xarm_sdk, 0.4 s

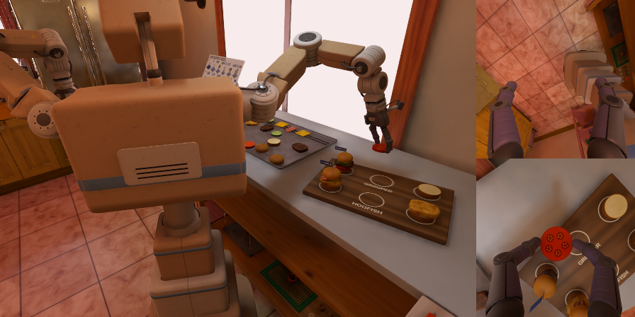R 67 -720 127, -2 -33 -94, -100 8 -1, 51, tips 0 -33 146, 0 35 146. L 330 369 210, 0 0 -100, 0 -100 0, 126, tips 0 75 146, 0 -74 147. Base. Camera -713 -129 572, 87 -9 -49, -13 -99 -5
right.set_servo_cartesian([66.9, -720.3, 126.7, -179.6, -19.4, -94.7])
right.set_gripper_position(342)
right.move_thumb(0.0, -32.5, 146.4)
right.move_index(0.0, 34.8, 146.1)
left.set_servo_cartesian([330.0, 369.2, 209.7, 179.9, 0.1, 0.0])
left.set_gripper_position(850)
left.move_thumb(0.0, 74.5, 146.0)
left.move_index(0.0, -74.1, 146.5)
base.move(0.0, 0.0, 0.0)

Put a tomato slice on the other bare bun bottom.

right.set_servo_cartesian([-23.9, -763.2, 109.3, -179.7, -19.7, -94.7])
right.set_gripper_position(243)
right.move_thumb(0.0, -28.6, 145.9)
right.move_index(0.0, 29.7, 145.5)
left.set_servo_cartesian([329.9, 369.2, 209.7, 179.9, 0.1, 0.0])
